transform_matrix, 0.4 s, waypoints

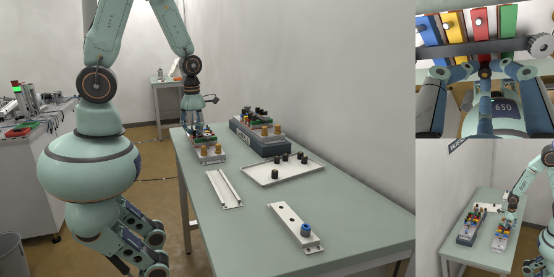R 290 23 79, 1 1 -100, -59 -81 -2, 18, tips 0 -17 146, 15 7 146, -14 10 146. Base. Camera 125 -886 390, 22 91 -35, 97 -25 -4
matrix: 0.805 -0.593 0.010 0.290 -0.593 -0.805 0.011 0.023 0.002 -0.015 -1.000 0.079; gripper: 0.018; thumb: 0.000 -0.017 0.146; index: 0.015 0.007 0.146; middle: -0.014 0.010 0.146
base: 0.000 0.000 0.000

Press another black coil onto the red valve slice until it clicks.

matrix: 0.747 -0.665 0.012 0.302 -0.665 -0.747 0.010 0.002 0.002 -0.015 -1.000 0.116; gripper: 0.032; thumb: 0.000 -0.025 0.146; index: 0.021 0.011 0.146; middle: -0.020 0.013 0.146
